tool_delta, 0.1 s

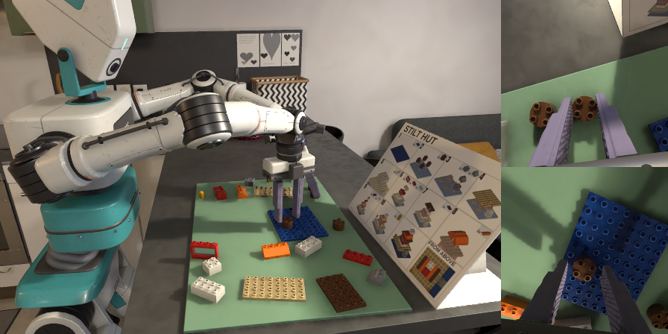R 92 465 818, -1 100 1, 90 0 43, 44. L 202 486 1008, 38 93 -1, -3 0 -100, 30. Base. Camera 1415, -1 37 93, 100 2 0

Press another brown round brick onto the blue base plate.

R487504454499506514504 L500500499500500500470 B500500500
